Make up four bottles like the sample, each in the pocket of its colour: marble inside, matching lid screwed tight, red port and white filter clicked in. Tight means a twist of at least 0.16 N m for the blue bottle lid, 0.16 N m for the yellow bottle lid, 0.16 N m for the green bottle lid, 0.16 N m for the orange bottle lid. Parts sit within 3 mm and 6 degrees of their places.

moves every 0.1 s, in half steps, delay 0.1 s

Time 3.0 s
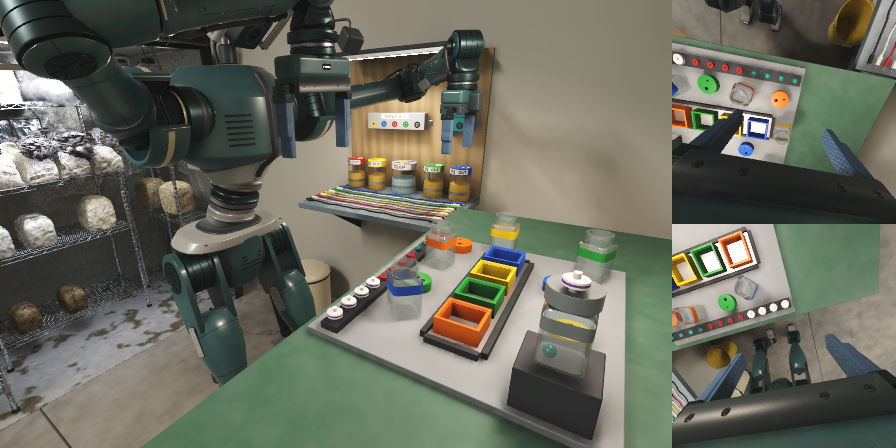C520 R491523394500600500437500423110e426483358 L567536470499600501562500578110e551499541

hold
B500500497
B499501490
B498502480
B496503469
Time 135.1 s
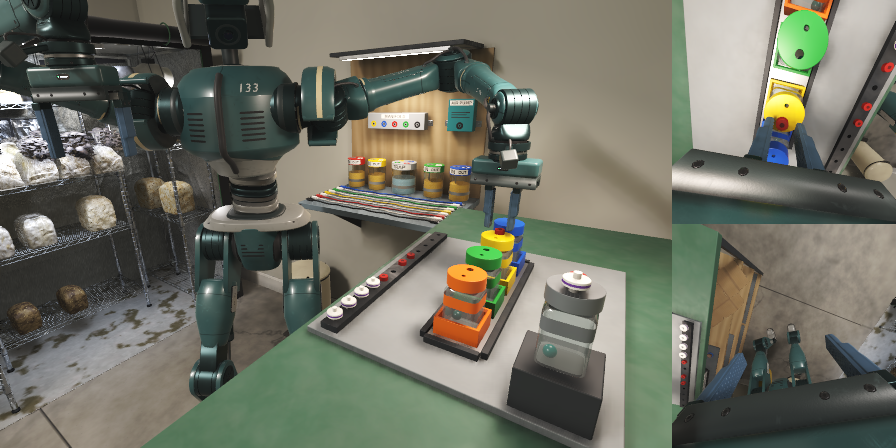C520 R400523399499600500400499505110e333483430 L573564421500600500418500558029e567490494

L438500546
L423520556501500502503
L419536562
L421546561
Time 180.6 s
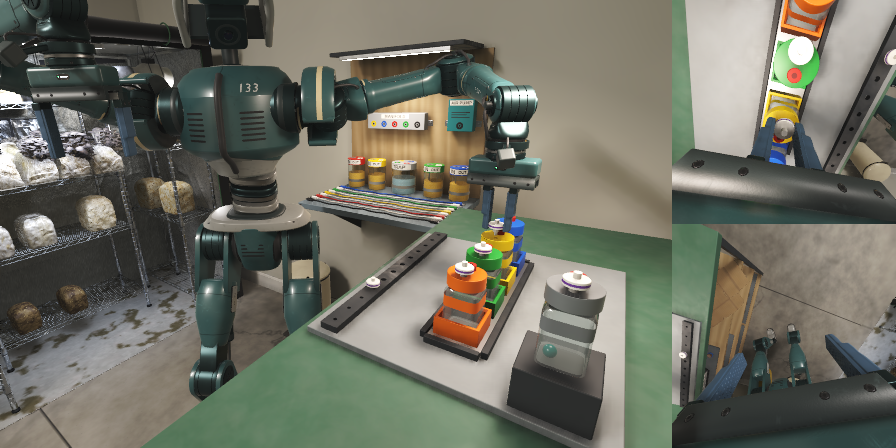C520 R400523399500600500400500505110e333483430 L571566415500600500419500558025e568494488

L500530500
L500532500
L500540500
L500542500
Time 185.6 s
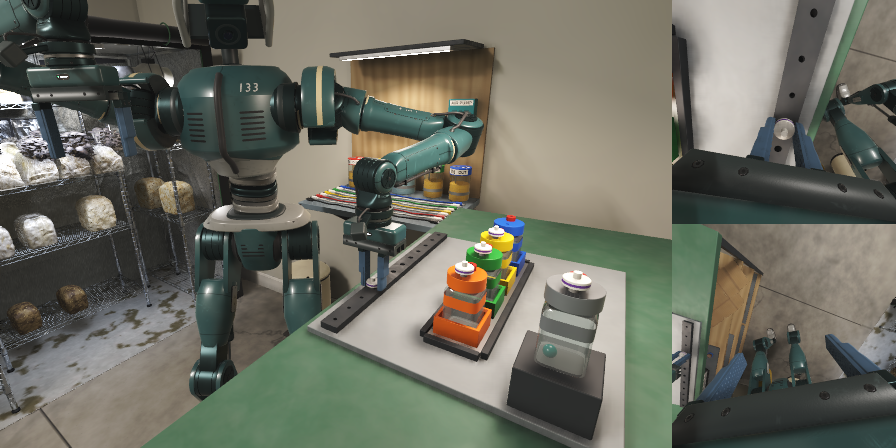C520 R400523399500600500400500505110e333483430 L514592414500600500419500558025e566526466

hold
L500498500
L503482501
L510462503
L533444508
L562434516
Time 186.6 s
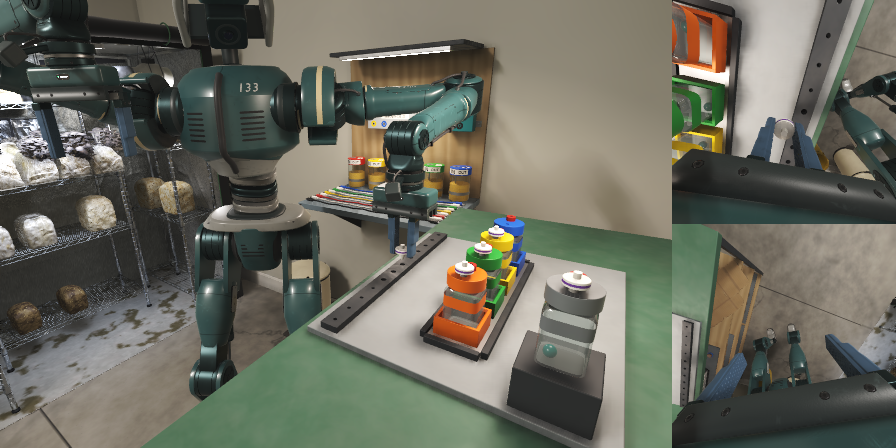C520 R400523399500600500400500505110e333483430 L534574419500600500419500558025e569496484

L613460531
L613464531
L614468533
L614470533
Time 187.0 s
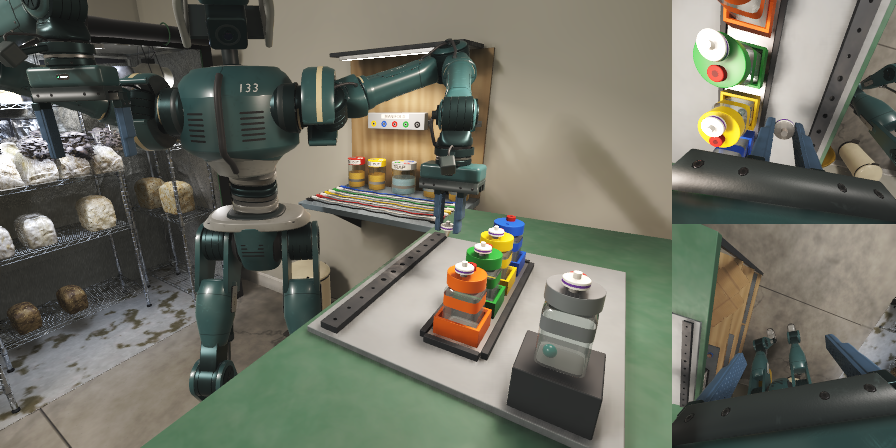C520 R400523399500600500400500505110e333483430 L560565426499600500419500558025e564484497

L611474532
L601482527
L580492522
L553498516
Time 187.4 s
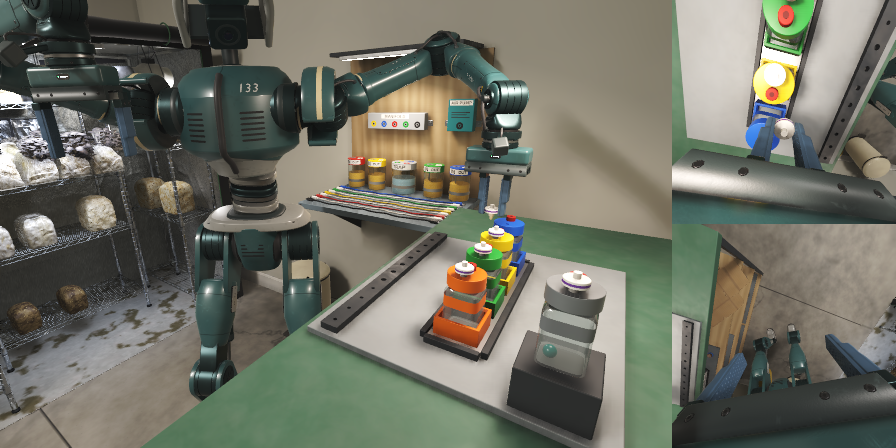C520 R400523399500600500400500505110e333483430 L581561432499600500419500558025e562482501

L526500507
L510500503
hold
hold
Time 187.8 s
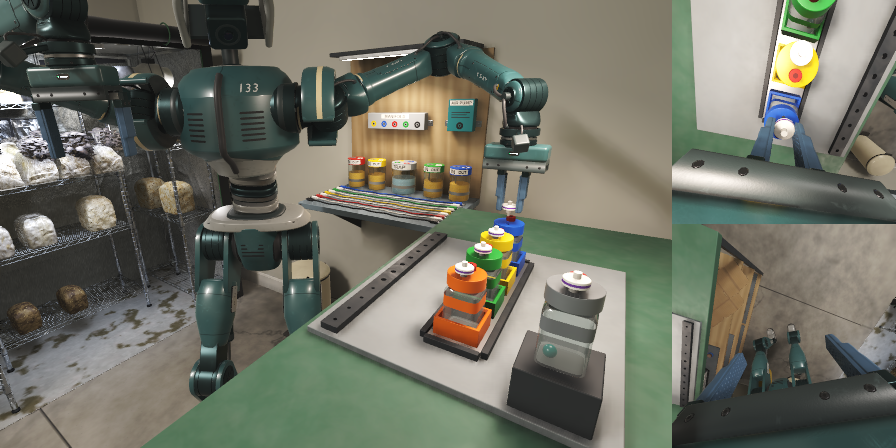C520 R400523399500600500400500505110e333483430 L584561433500600500419500558025e562482501

L500514500
L500524500
L499526498
L500522500
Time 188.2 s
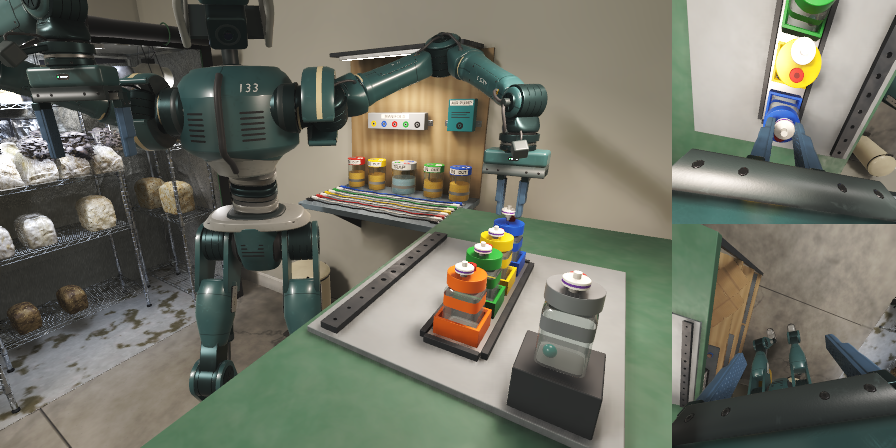C520 R400523399500600500400500505110e333483430 L584565433500600500419500558025e563483500

L500526500
L500530500
L500532500
L500540500e508518493
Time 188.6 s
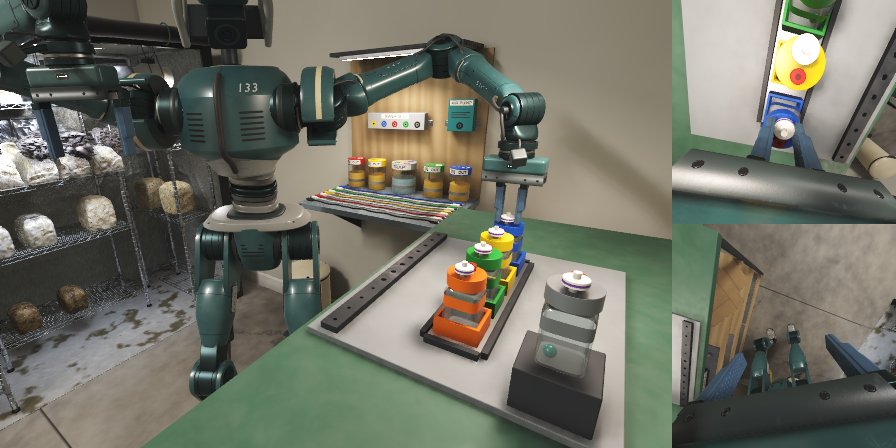C520 R400523399500600500400500505110e333483430 L584567433501600499419501558025e564483499

L500544500
hold
L500528500
L501512502
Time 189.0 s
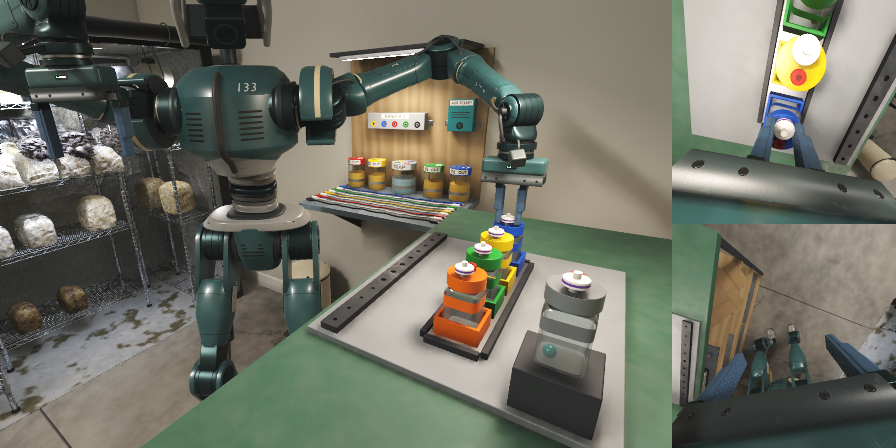C520 R400523399500600500400500505110e333483430 L584567433501600499419501558025e564484499

L501500502
L498490501
L498488501
hold
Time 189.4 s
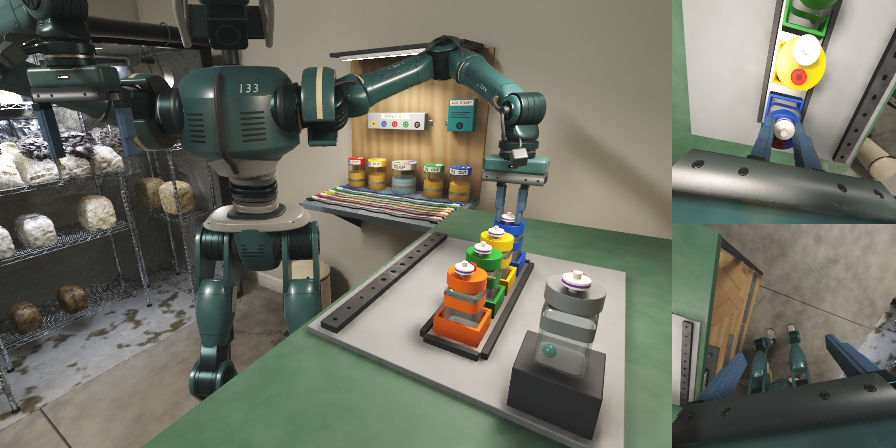C520 R401523399499600500400499505110e333483430 L584566433500600499419500558025e563484500

hold
hold
L501504502
L500508500502500499513
hold
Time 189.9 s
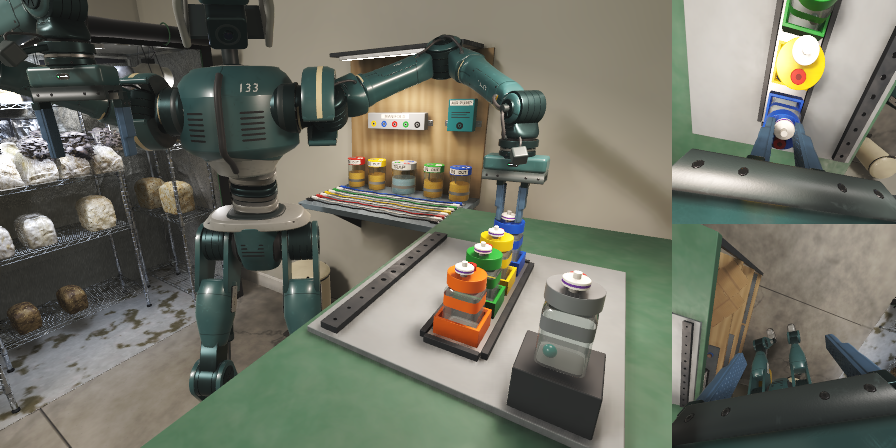C520 R400523399500600500400500505110e333483430 L584567433500600500419501558025e563484500

hold
hold
hold
hold
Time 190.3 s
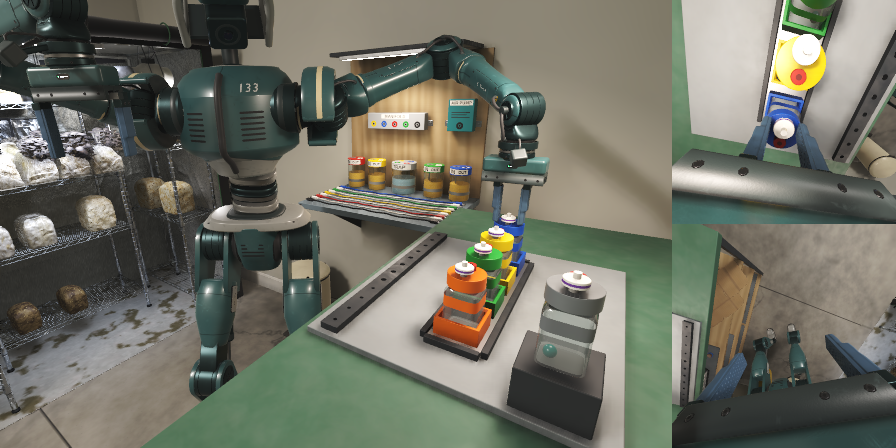C520 R400523399500600500400500505110e333483430 L584567433500600500419500558038e564484499

L500498500500500500532
L499484503
L493464505
L473446519
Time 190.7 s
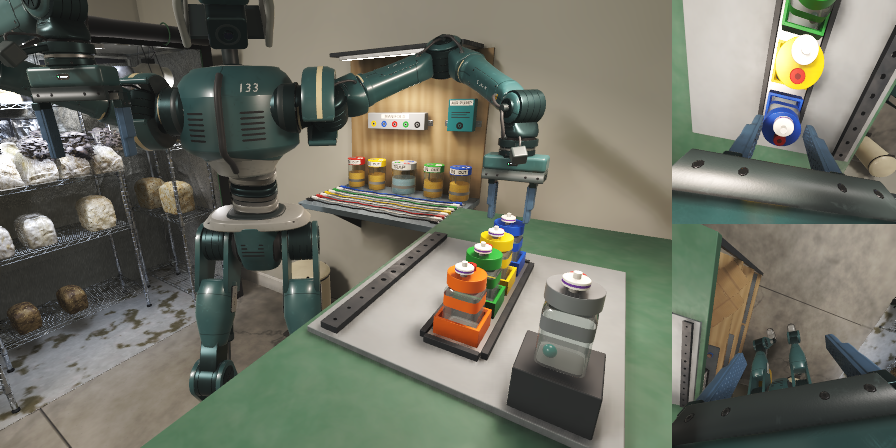C520 R401523399499600500400499505110e333483430 L584563433500600500419500558065e563483501

L449438535
L425448551
L412464560
L409482564501500502500
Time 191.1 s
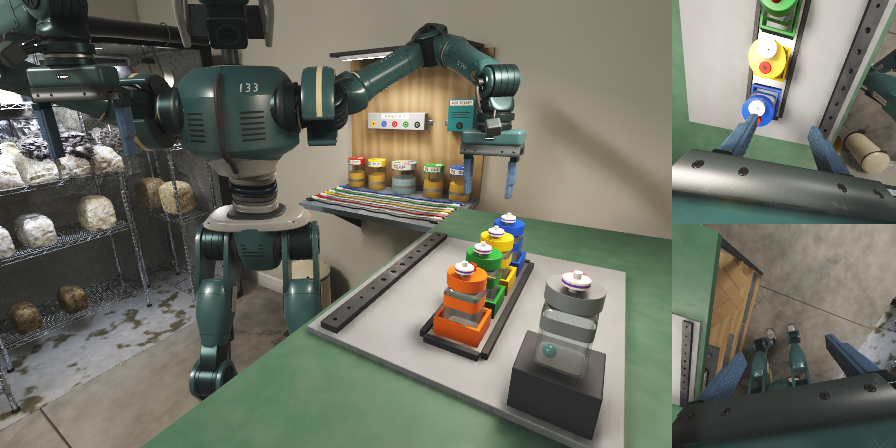C520 R400523399499600500400499505110e333483430 L568552445501600500419501558070e554474512

L416496559e454482559
L436508545
L457514528
L479510512
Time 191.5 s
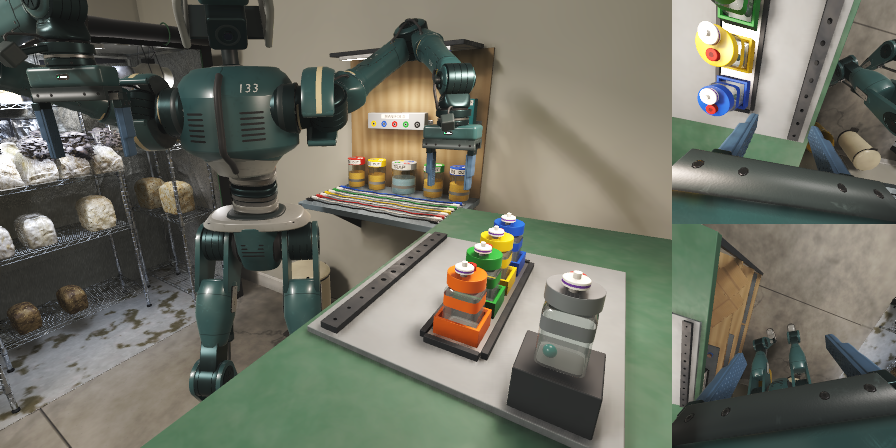C520 R400523399500600500400500505110e333483430 L556553452500600500419501558070e547471522

hold
hold
hold
hold
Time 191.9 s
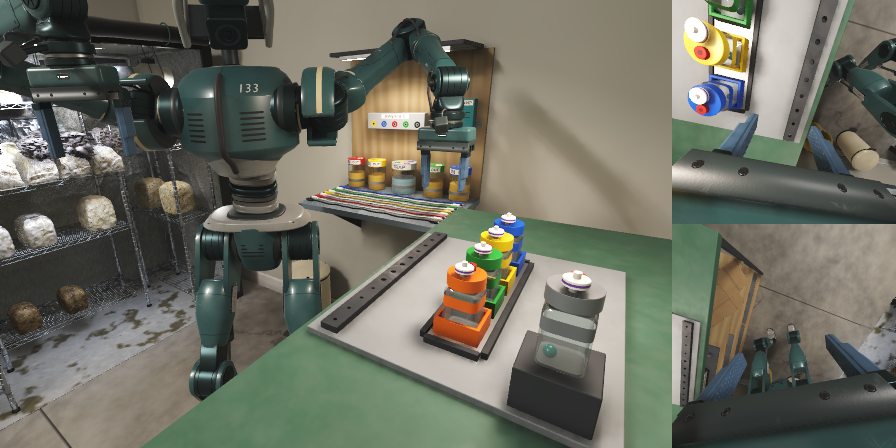C520 R400523399500600500400500505110e333483430 L555554453500600500419500558070e547471522

hold
hold
hold
hold
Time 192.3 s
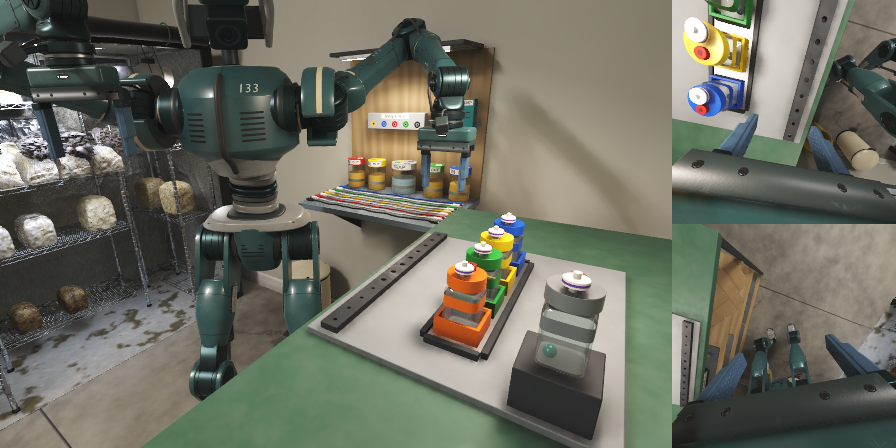C520 R400523399500600500400500505110e333483430 L555554453500600500419500558070e547471522

hold
hold
hold
hold
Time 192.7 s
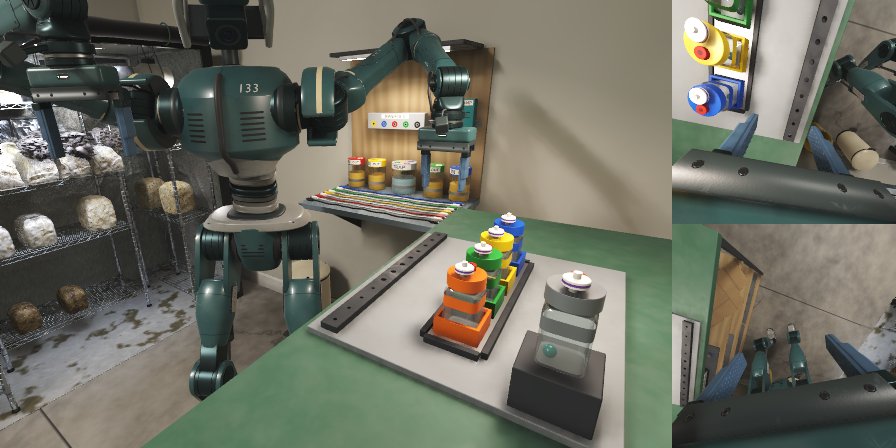C520 R400523399500600500400500505110e333483430 L555554453500600500419500558070e547471522

done
